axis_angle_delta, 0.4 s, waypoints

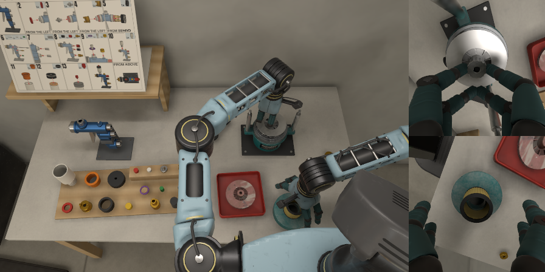R 280 -33 105, 0 -1 -100, 87 50 0, 112, tips 18 -73 127, 19 72 128, -19 72 128, -19 -72 128. L 559 40 144, -1 0 -100, -93 36 1, 21, tips 18 18 130, 19 -19 131, -19 -5 127, -19 6 127. Base. Camera -10 200 1032, 49 5 -87, 2 -100 -4

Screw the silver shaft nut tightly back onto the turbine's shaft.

right position: 0.0 0.0 0.0; thumb: 0.0 -0.1 0.0; index: 0.0 0.1 -0.1; middle: 0.0 0.0 0.0; ring: 0.0 0.0 0.0
left position: -1.0 -1.0 0.1; rotation: 0.00 -0.01 1.00 43.2; gripper: 3.3; thumb: 0.0 0.7 0.0; index: 0.0 -0.7 0.0; middle: 0.0 -1.0 0.1; ring: 0.0 1.0 0.1
base: 0.0 0.0 0.0
